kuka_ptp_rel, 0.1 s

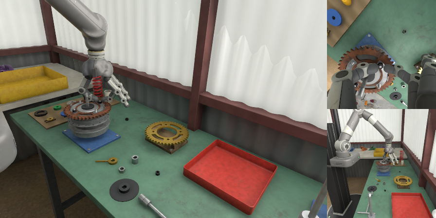R joints -66 33 -52 118 21 55 14, 489 175 880, 0 0 -100, 80 -60 0, 12, tips 0 -20 158, 30 110 169, 0 15 160, -30 107 170. Torso joints 705. Base. Camera 140 -581 1243, 61 66 -44, 75 -66 5

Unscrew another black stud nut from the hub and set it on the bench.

PTP_REL {A1 -2.38, A2 1.99, A3 -3.34, A4 0.23, A5 2.58, A6 1.57, A7 9.04}
GRIP(13.5)
SET_index({index_x 0.0, index_y 4.0, index_z -2.9})
SET_ring({ring_x 0.0, ring_y 4.9, ring_z -3.4})
